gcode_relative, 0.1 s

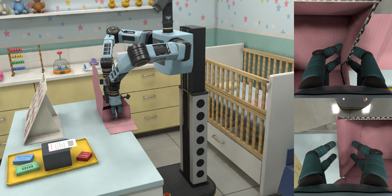R 409 -131 888, 1 0 -100, 0 100 0, 38, tips 18 -25 131, 19 29 131, -19 28 132, -19 -25 131. L 418 89 836, 0 0 -100, 0 100 0, 0, tips 20 8 129, 19 -7 129, -19 -6 128, -19 8 129. Base. Camera 701 1657 1481, -27 -91 -32, -95 31 -5

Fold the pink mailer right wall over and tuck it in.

T1 G91 G1 X1.4 Y-4.4 Z7.0 A0.0 B0.0 C0.0 S34.9
